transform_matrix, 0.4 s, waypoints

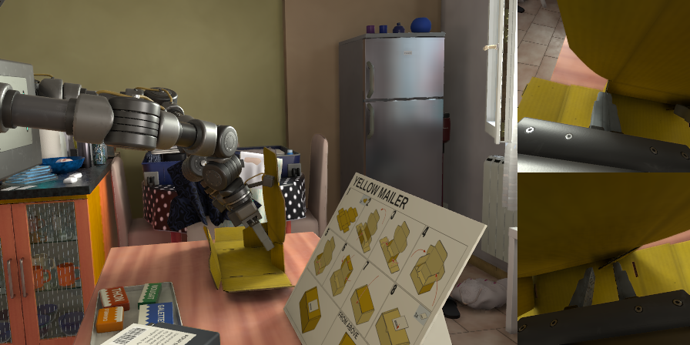R 714 -55 62, 49 2 -87, 4 -100 0, 30. L 692 113 82, 68 2 -73, 3 -100 0, 0. Base. Camera 600 -1280 420, 8 99 -15, 100 -9 -4
right matrix: 0.872 0.037 0.488 0.714 0.033 -0.999 0.017 -0.055 0.488 0.001 -0.873 0.062; gripper: 0.030
left matrix: 0.731 0.032 0.682 0.692 0.024 -0.999 0.021 0.113 0.682 0.001 -0.731 0.082; gripper: 0.000
base: 0.000 0.000 0.000

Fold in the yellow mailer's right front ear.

right matrix: 0.905 0.107 0.412 0.667 0.097 -0.994 0.045 -0.111 0.414 -0.001 -0.910 0.097; gripper: 0.000
left matrix: 0.743 0.031 0.669 0.695 0.021 -1.000 0.024 0.114 0.669 -0.004 -0.743 0.070
